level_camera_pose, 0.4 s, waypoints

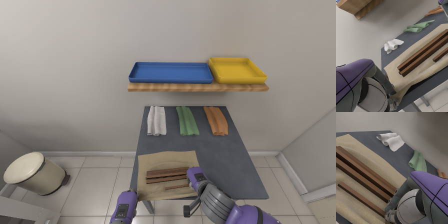R 98 610 179, -1 100 4, -17 -4 99, 0, tips 15 43 124, 21 53 126, 4 52 125, -12 47 122. L -129 612 115, 0 96 27, 0 27 -96, 0, tips 16 -44 122, 20 -57 125, 4 -55 124, -13 -52 122. Base. Head 0 45. Camera 631, 0 70 71, 100 0 0
R525652295499600504483496599000t500500500i500500500m500500500r500500500 L468653279500596527500527404000t500500500i500500500m500500500r500500500 B500500500 E500500

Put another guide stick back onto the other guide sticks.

R524651294499600504486496599000t500499499i500500499m500502500r500506500 Lt501493497i500507498m500501499
